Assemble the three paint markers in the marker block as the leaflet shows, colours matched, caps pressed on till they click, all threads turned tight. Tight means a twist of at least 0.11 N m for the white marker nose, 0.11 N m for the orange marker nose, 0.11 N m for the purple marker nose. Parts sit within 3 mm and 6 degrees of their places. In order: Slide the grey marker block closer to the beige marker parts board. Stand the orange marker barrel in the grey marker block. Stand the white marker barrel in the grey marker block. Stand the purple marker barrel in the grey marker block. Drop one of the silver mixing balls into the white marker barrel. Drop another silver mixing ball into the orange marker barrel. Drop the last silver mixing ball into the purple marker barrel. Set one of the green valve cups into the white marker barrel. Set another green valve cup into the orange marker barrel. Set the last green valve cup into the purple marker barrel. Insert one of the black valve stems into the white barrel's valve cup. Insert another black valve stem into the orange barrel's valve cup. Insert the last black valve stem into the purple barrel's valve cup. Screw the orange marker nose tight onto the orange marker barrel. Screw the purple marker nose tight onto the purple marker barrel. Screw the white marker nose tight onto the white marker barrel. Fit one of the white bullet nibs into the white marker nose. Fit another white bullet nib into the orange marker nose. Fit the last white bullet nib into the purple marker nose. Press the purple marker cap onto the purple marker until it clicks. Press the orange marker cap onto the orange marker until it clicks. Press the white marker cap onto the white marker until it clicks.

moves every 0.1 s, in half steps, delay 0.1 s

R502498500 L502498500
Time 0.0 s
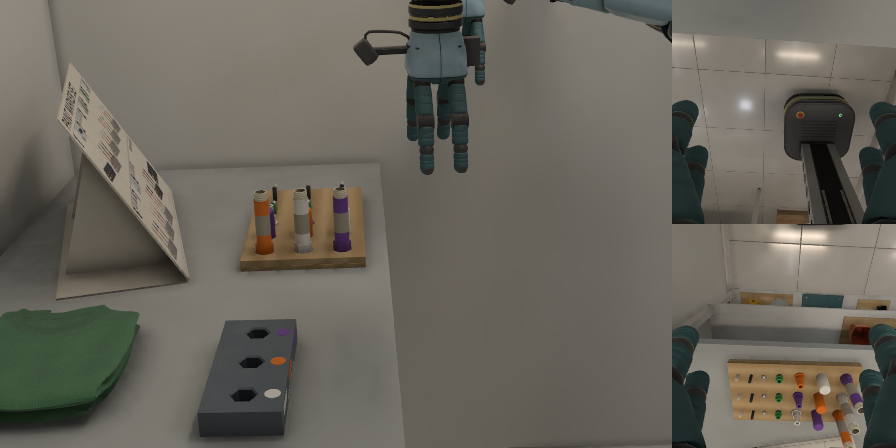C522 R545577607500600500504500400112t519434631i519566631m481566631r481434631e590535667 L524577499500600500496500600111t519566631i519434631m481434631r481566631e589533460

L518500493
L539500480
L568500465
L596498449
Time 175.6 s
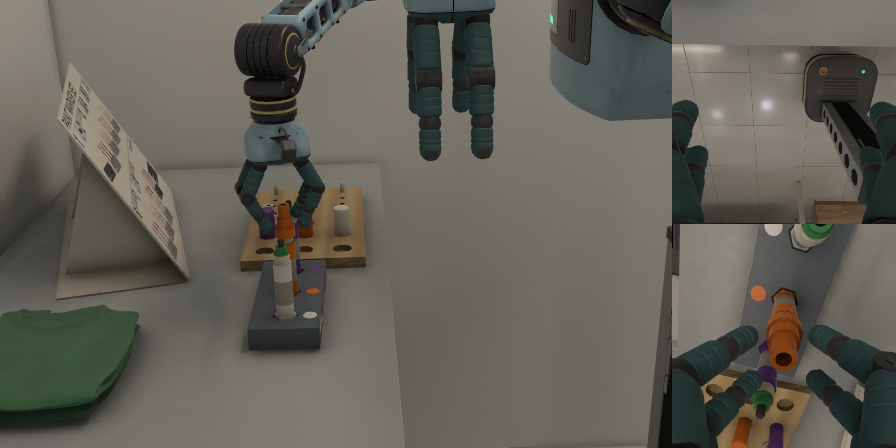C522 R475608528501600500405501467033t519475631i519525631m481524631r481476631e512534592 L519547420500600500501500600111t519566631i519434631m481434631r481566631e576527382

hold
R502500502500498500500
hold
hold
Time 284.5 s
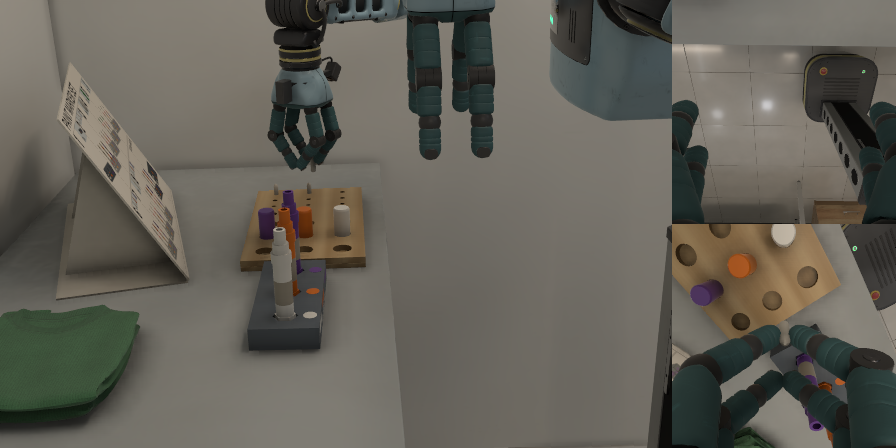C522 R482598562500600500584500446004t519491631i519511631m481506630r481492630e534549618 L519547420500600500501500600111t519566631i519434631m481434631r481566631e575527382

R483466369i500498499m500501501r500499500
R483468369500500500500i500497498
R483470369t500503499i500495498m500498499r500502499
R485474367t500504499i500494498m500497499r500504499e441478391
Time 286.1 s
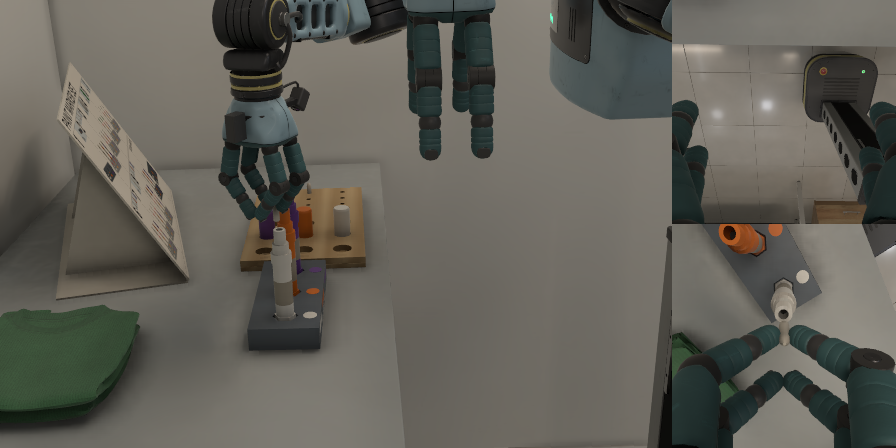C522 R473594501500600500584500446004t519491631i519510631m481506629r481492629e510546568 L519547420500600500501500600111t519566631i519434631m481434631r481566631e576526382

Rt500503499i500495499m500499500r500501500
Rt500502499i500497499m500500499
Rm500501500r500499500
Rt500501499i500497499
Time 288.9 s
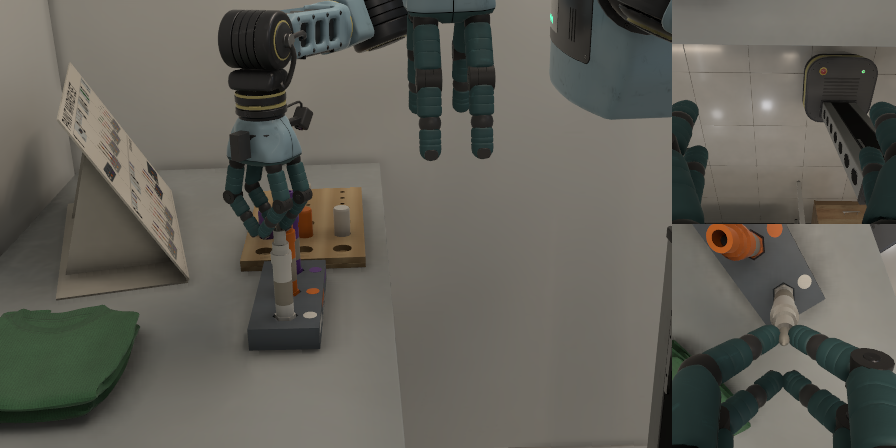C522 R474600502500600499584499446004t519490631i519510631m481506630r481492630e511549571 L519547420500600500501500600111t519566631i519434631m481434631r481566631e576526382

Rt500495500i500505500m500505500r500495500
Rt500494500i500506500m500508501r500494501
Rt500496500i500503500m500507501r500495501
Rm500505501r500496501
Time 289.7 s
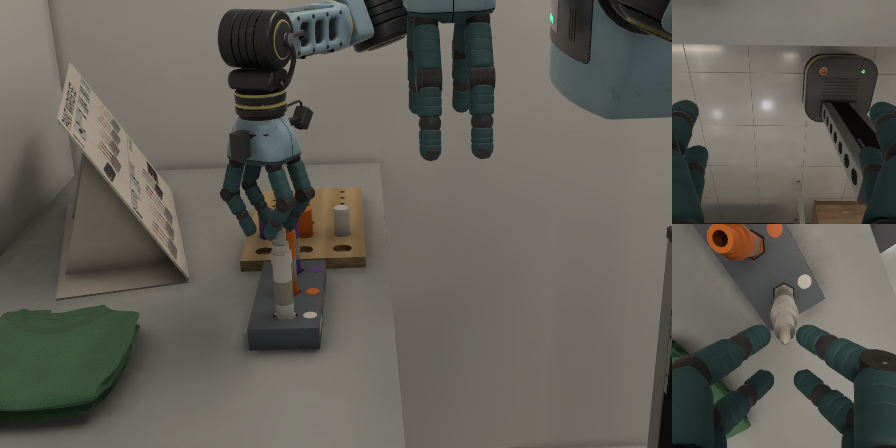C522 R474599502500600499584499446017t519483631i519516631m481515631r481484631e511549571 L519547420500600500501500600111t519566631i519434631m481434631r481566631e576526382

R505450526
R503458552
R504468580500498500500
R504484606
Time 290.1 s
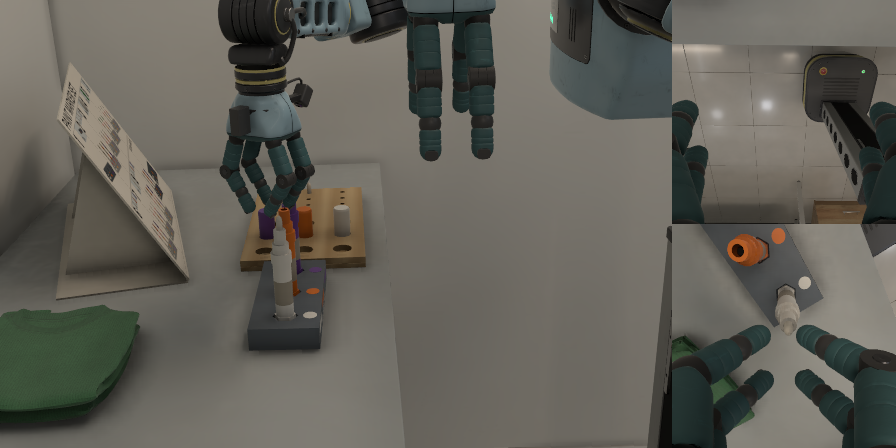C522 R474592505499600498584500445017t519483631i519516631m481516631r481484631e510546574 L519547420500600500501500600111t519566631i519434631m481434631r481566631e576526382

R504496626
R506508638
R506514642
R506522644502498498500
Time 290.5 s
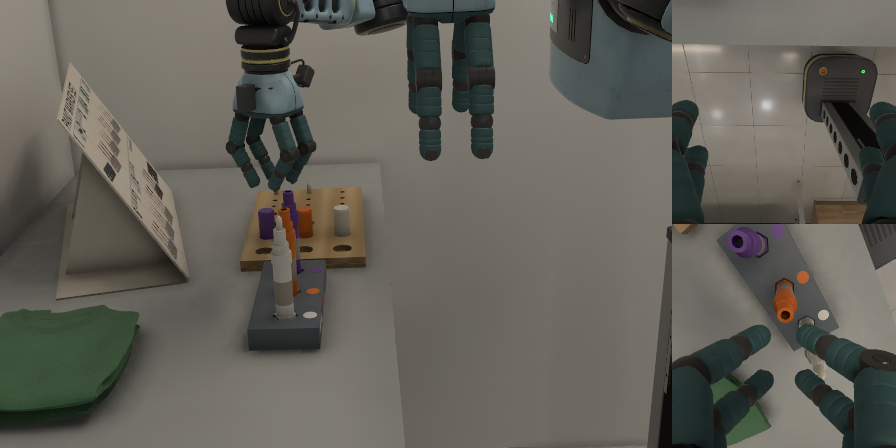C522 R474591523499600498584500446017t519483631i519516631m481516631r481484631e513546590 L519547420500600500501500600111t519566631i519434631m481434631r481566631e576526382

R506526644
R506530642
R508532642502498498500
R508534640
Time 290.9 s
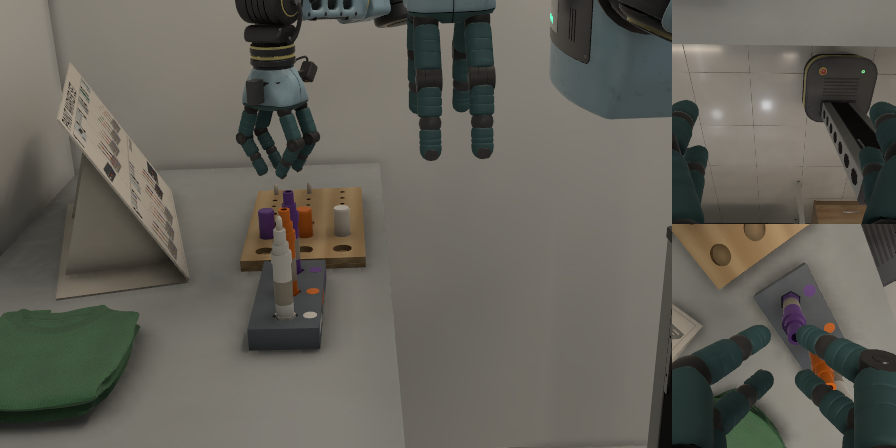C522 R475594545500600498585499447017t519483631i519516631m481516631r481484631e522547607 L519547420500600500501500600111t519566631i519434631m481434631r481566631e576526382

R508536640502498500500
R506536638502498500500
R506538638
R506540638502498500500
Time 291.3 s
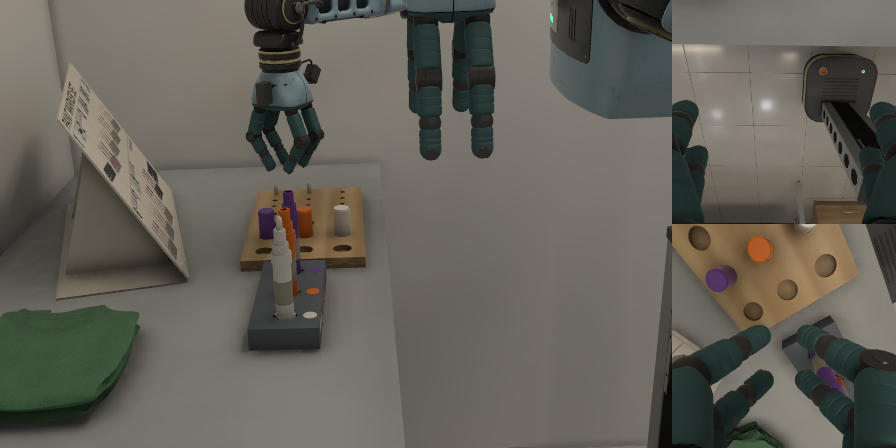C522 R476600567500600498585499448017t519483631i519516631m481516631r481484631e533546619 L519547420500600500501500600111t519566631i519434631m481434631r481566631e576526382

R505542636
R505544636
R507544634502498500500
R507546634
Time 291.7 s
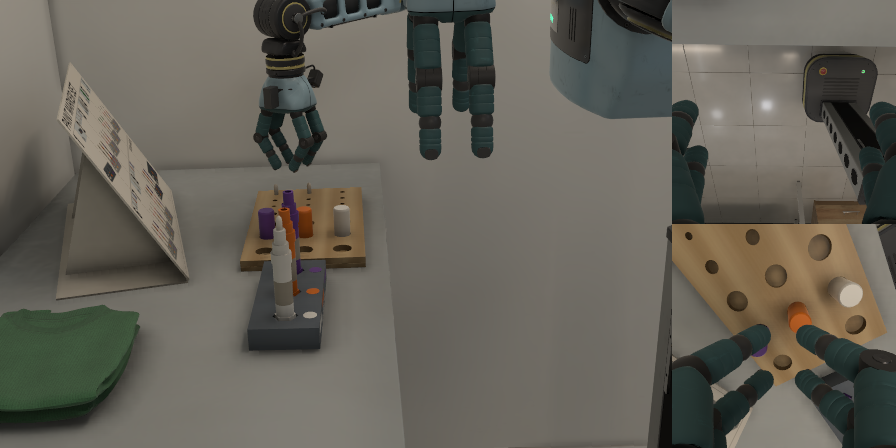C522 R476607588500600499586499449017t519483631i519516631m481516631r481484631e543544626 L519547420500600500501500600111t519566631i519434631m481434631r481566631e576526382

R507548634
R505552632502498502500
R507554628
R505554616
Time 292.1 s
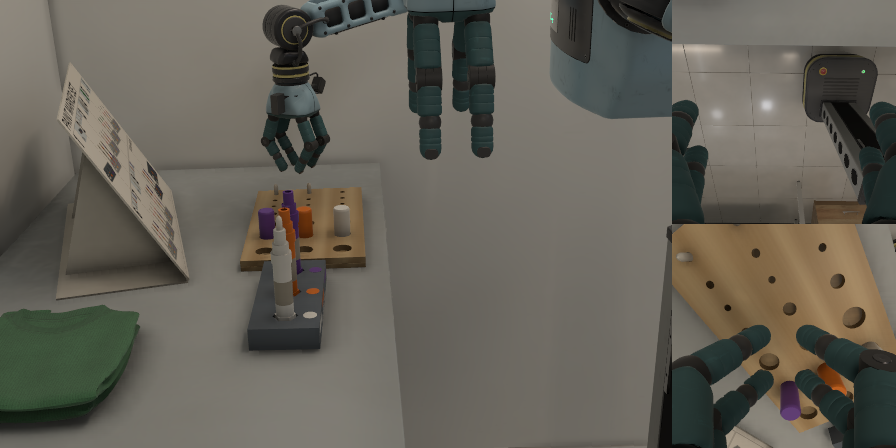C522 R477615609501600499586499450017t519483631i519516631m481516631r481484631e549543630 L519547420500600500501500600111t519566631i519434631m481434631r481566631e576526382

R506552600
R503546572
R503538546
R502524524
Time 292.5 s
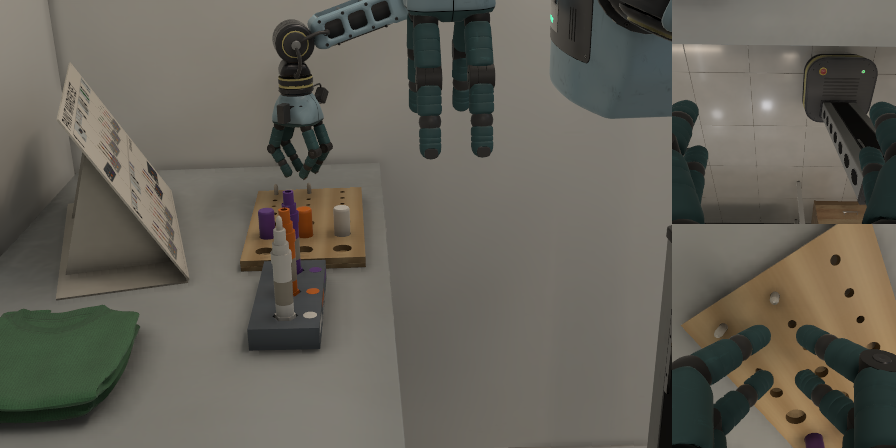C522 R477623626501600499587499450017t519483631i519516631m481516631r481484631e550544630 L519547420500600500501500600111t519566631i519434631m481434631r481566631e576526382

hold
hold
hold
hold
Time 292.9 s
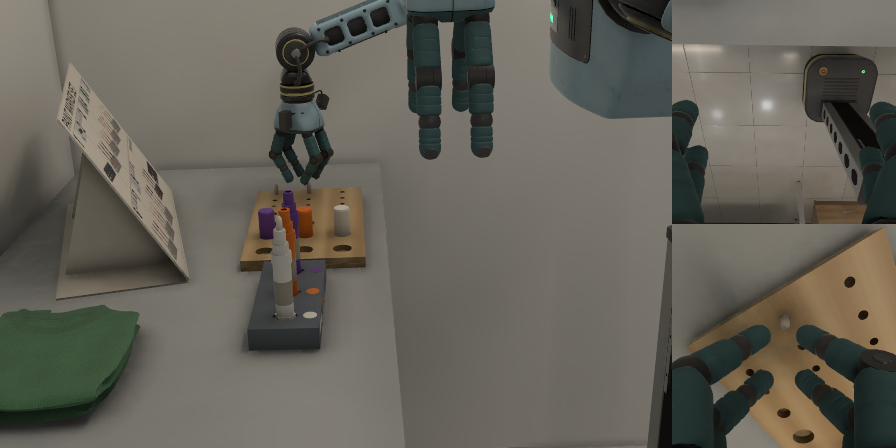C522 R477626630500600500587500450017t519483631i519516631m481516631r481484631e550545630 L519547420500600500501500600111t519566631i519434631m481434631r481566631e576526382

hold
hold
R502498498
R502498496
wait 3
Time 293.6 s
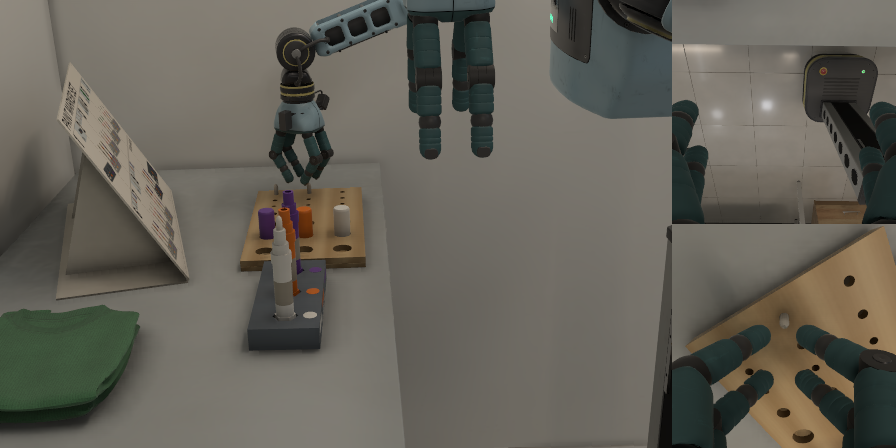C522 R477626629500600500587500450017t519483631i519516631m481516631r481484631e550545630 L519547420500600500501500600111t519566631i519434631m481434631r481566631e576526382

hold
R502516500
R502532500
R504540500
R502536500
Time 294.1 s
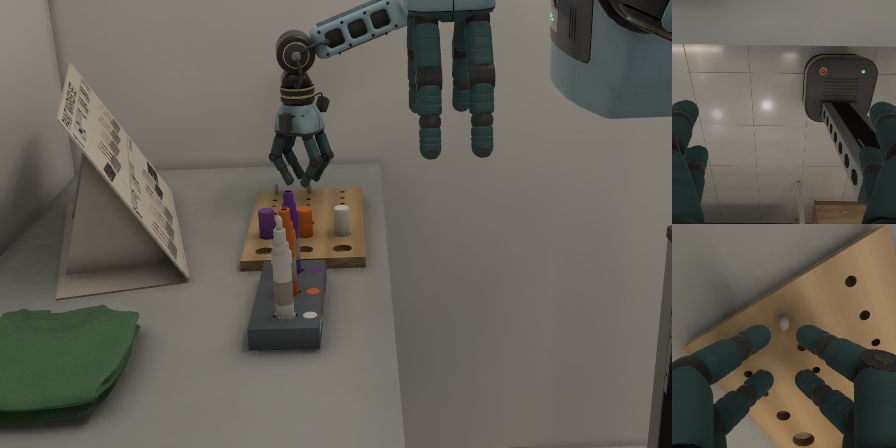C522 R477628629500600500587500450017t519483631i519516631m481516631r481484631e549546629 L519547420500600500501500600111t519566631i519434631m481434631r481566631e576526382

hold
R502510500
hold
hold
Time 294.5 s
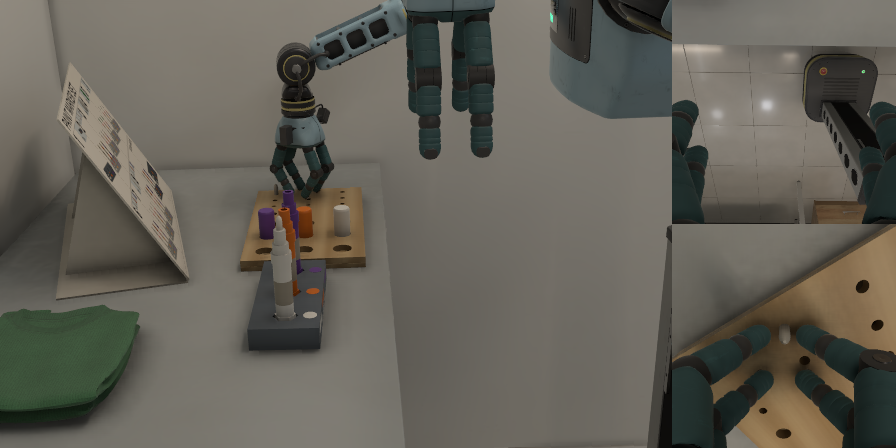C522 R477633629500600500587500450017t519483631i519516631m481516631r481484631e548548628 L519547420500600500501500600111t519566631i519434631m481434631r481566631e576526382

hold
Rt500505500i500495500m500495500r500505500
hold
Rt500505500i500495500
Rt500503499i500497499m500497499r500503499
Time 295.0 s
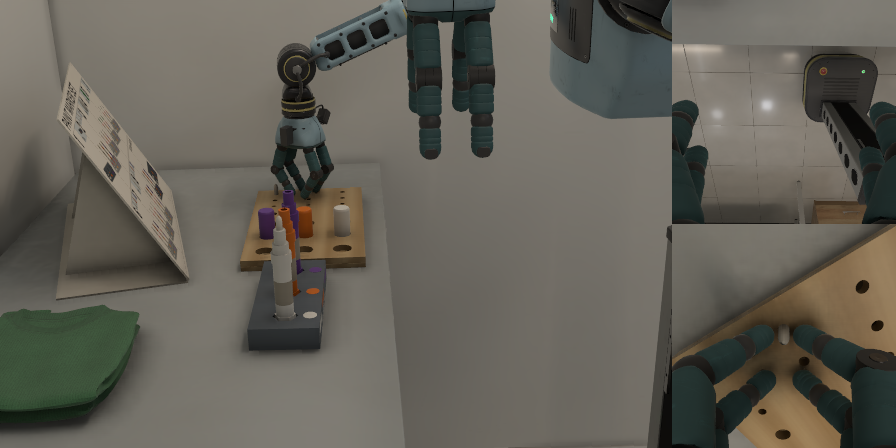C522 R478633629500600500587500450010t519487631i519513631m481513631r481487631e548548628 L519547420500600500501500600111t519566631i519434631m481434631r481566631e576526382

R502496500t500506498i500492497m500492497r500508497
R502484500t500502499i500497499m500498499r500502499
R502466500t500504498i500493497m500495498r500506498
R503448494t500507497i500488495m500492497r500508497
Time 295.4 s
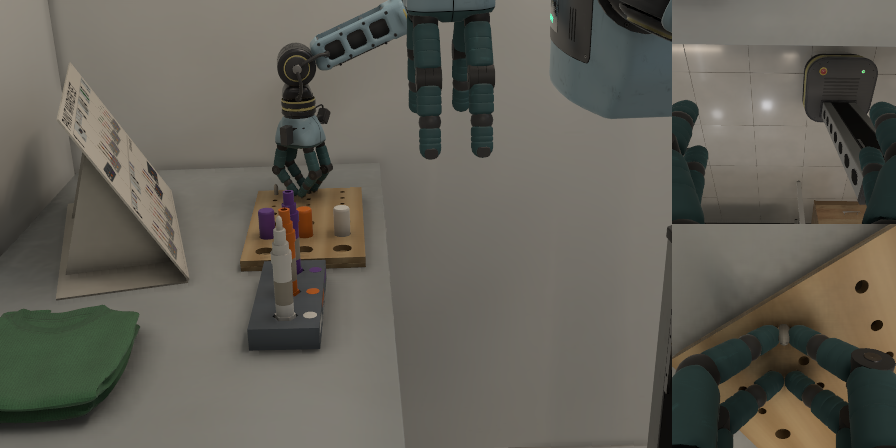C522 R478632629500600500587500450004t519490631i519510631m481508629r481492629e548548628 L519547420500600500501500600111t519566631i519434631m481434631r481566631e576526382

R503434486t500508497m500491496r500509496
R500426464
R500424440
R499426412
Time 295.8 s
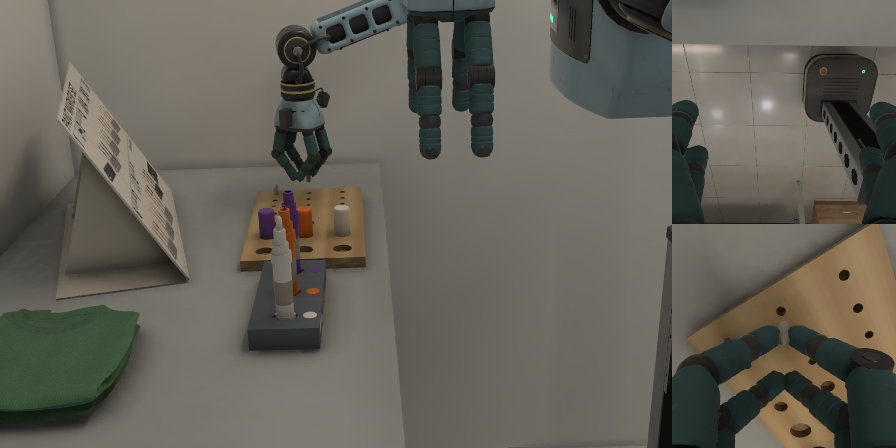C522 R478623627500600500586500450003t519491630i519509630m481506629r481494629e551544630 L519547420500600500501500600111t519566631i519434631m481434631r481566631e576526382

R498430394
R498436382
R498442376
R497448372e464502483
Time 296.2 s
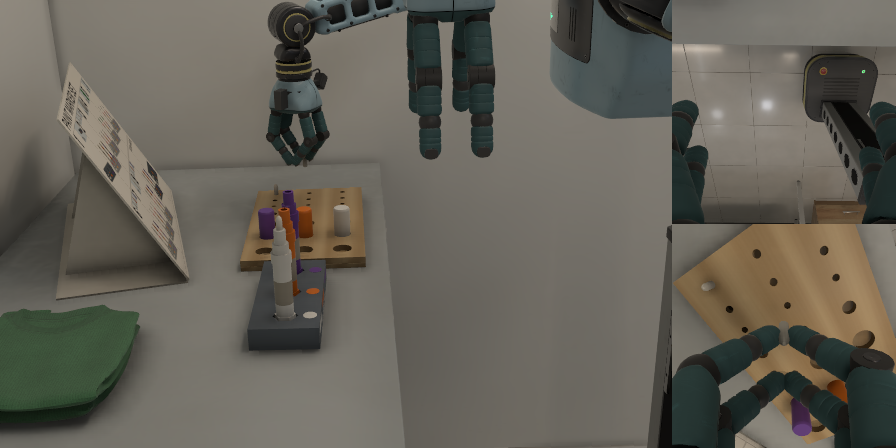C522 R477612612499600500587501450003t519491630i519509630m481506629r481494629e550542631 L519547420500600500501500600111t519566631i519434631m481434631r481566631e576526382

R497452370t500506497m500494497r500506497
R497456370
R497458370
R499462367
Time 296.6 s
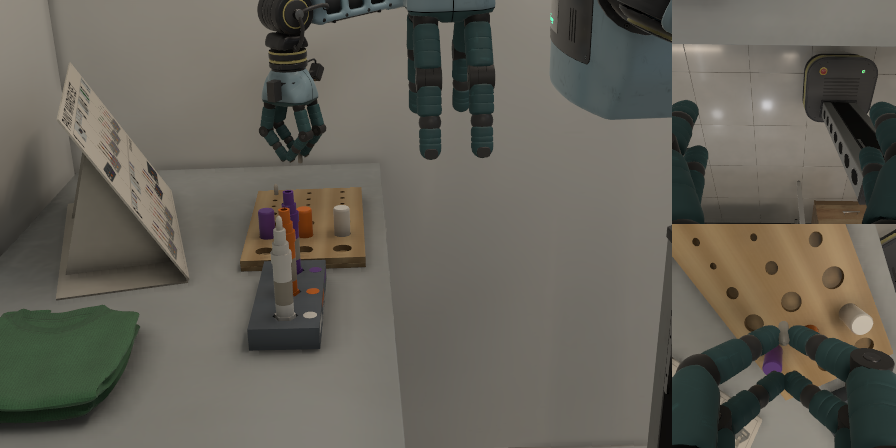C522 R476604592500600500586500450003t519491630i519509630m481506629r481494629e544543628 L519547420500600500501500600111t519566631i519434631m481434631r481566631e576526382

R499464367t500507498m500493497r500507497
R499466367
R497468368
R497470368
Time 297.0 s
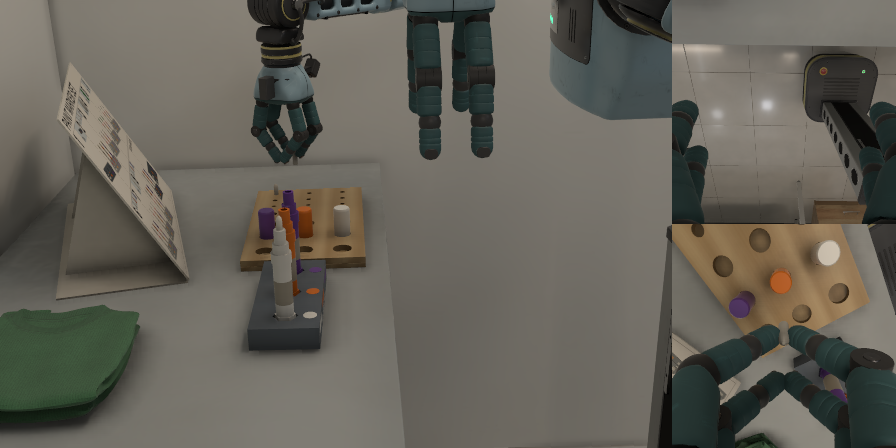C522 R476599571500600500587500450003t519491630i519509630m481506629r481494629e534545621 L519547420500600500501500600111t519566631i519434631m481434631r481566631e576526382

R499472365t500506498i500490496m500494498r500506498
R499474365t500505497i500491496m500495498r500504498
R499478365t500504498i500492497m500497499r500503499
R499482367i500494498m500498499r500502499
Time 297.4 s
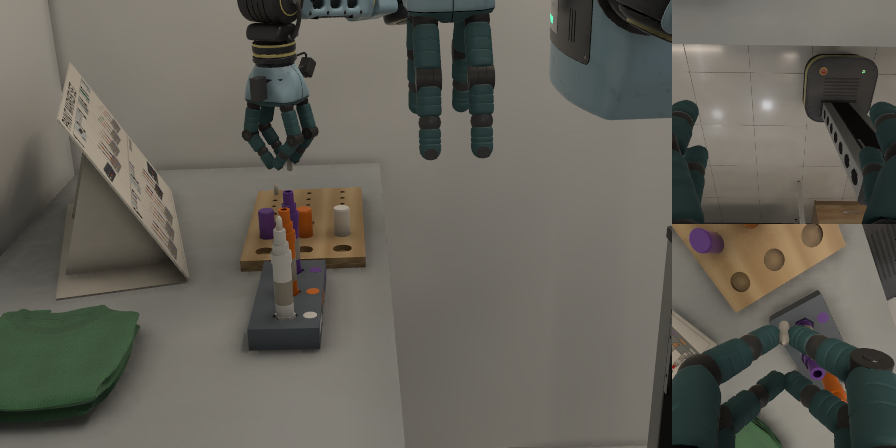C522 R475594550500600500587500450003t519491631i519510630m481506629r481494629e523547609 L519547420500600500501500600111t519566631i519434631m481434631r481566631e576526382

R499486369i500492497m500496498r500504498
R498492382t500506498i500490496m500494497r500506497
R500500396
R500508424i500489495r500506497
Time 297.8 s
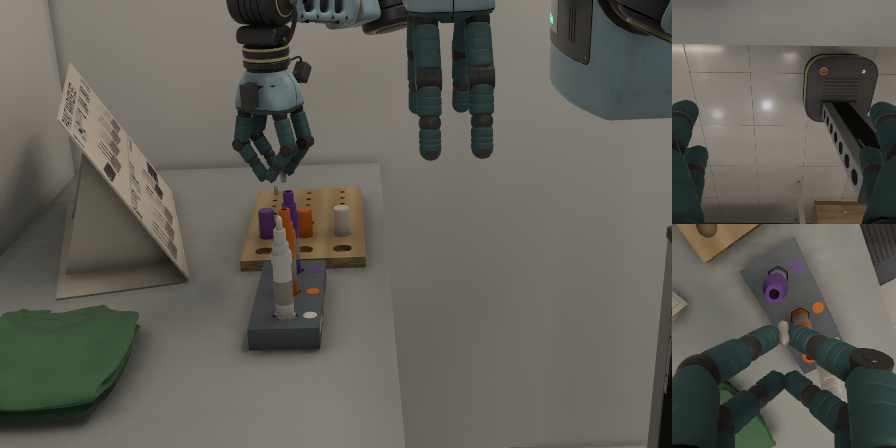C522 R474592529501600500587500450003t519490630i519510631m481506629r481494629e515547593 L519547420500600500501500600111t519566631i519434631m481434631r481566631e576526382

R501514450i500490496
R502512476m500495498r500505498
Ri500491496
Rt500505498r500504498
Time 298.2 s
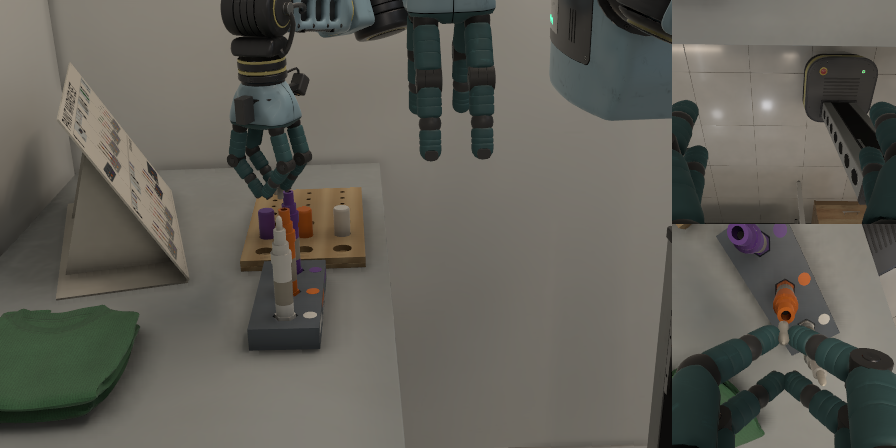C522 R474594519500600500587500450003t519491631i519509631m481506629r481494629e512548584 L519547420500600500501500600111t519566631i519434631m481434631r481566631e576526382

Ri500492496m500496498
Ri500492497
Rm500496499
Rm500496498
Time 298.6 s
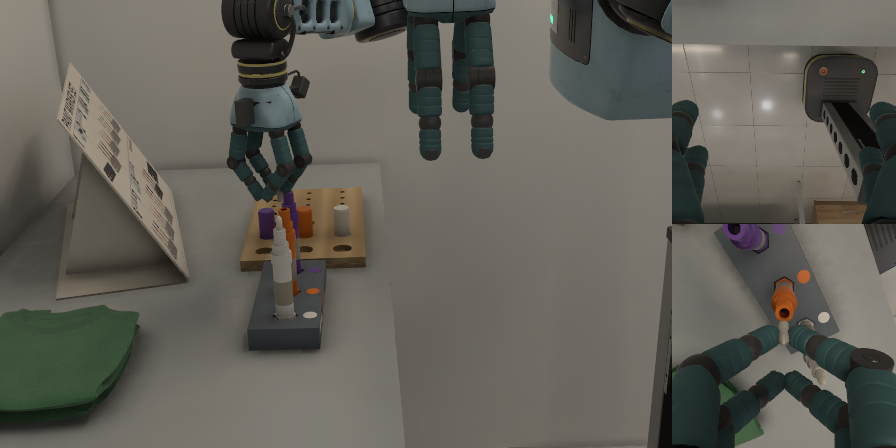C522 R474594518500600500587500450003t519491631i519510631m481507629r481494629e512548584 L519547420500600500501500600111t519566631i519434631m481434631r481566631e576526382

hold
R502498504
hold
hold
R502500504
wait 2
R505506506
R507510509498500498500
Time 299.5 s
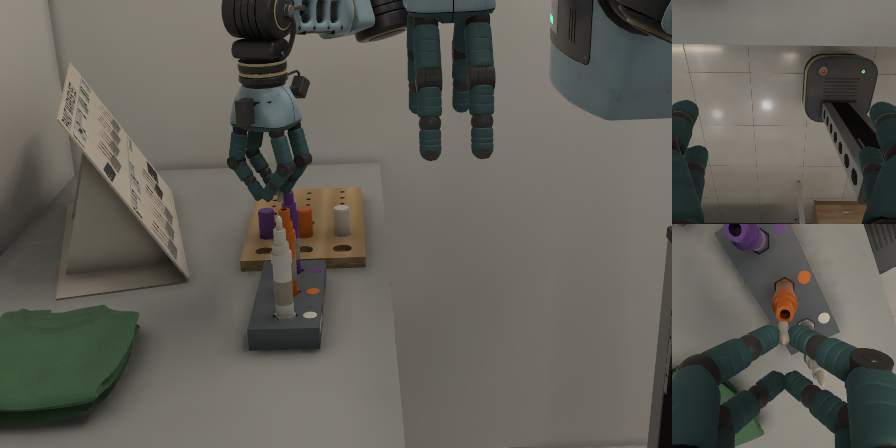C522 R474594519500600500587500450003t519491631i519510631m481507629r481494629e512548584 L519547420500600500501500600111t519566631i519434631m481434631r481566631e576526382

R509514509
R507516507
R505520506
R502524504
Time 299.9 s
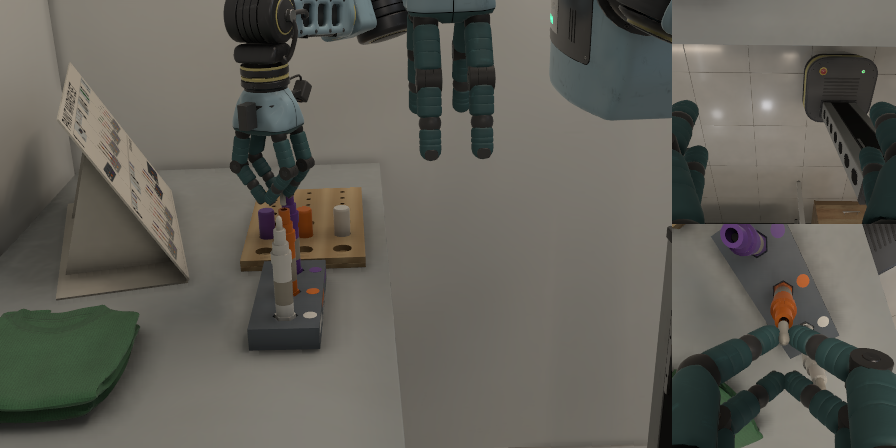C522 R475596519501600499587499450003t519491631i519510631m481507629r481494629e513549586 L519547420500600500501500600111t519566631i519434631m481434631r481566631e576526382

R502522502
R502516502
hold
hold
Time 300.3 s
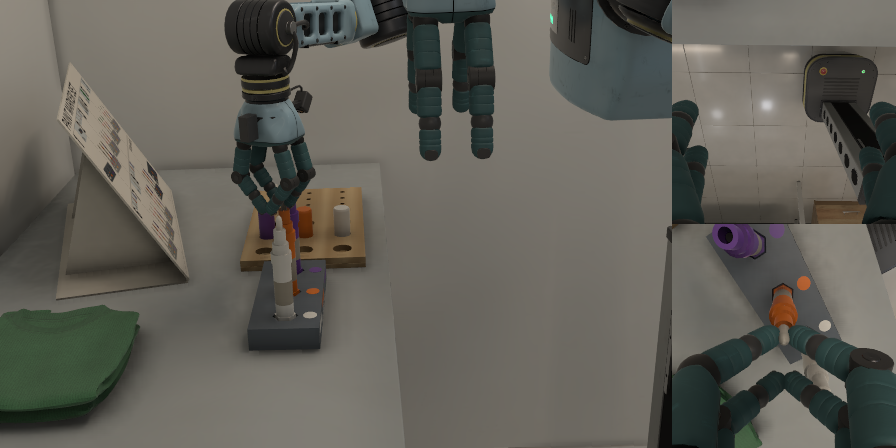C522 R475599520501600499587499450003t519491631i519510631m481507629r481494629e514550586 L519547420500600500501500600111t519566631i519434631m481434631r481566631e576526382

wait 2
Rt500503499i500495498m500498499r500502499
Rt500501500i500500499m500499500r500499500
Rt500498500i500502500m500502500r500498500
Rt500496500i500504500m500504500r500496500
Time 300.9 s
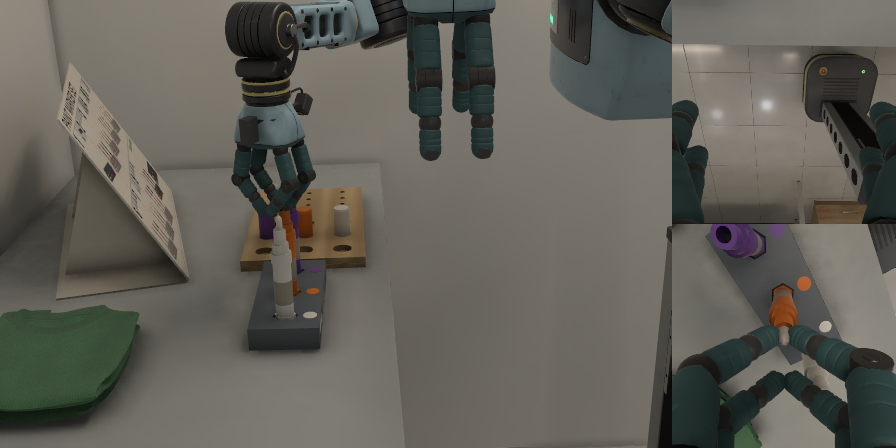C522 R475600520501600499587499450004t519490631i519510631m481507629r481493629e514551586 L519547420500600500501500600111t519566631i519434631m481434631r481566631e576526382

Rt500495500i500504500m500504500r500496500
Rm500504500r500496500
Ri500503500m500504501r500496501
Rt500498500m500504501r500496501
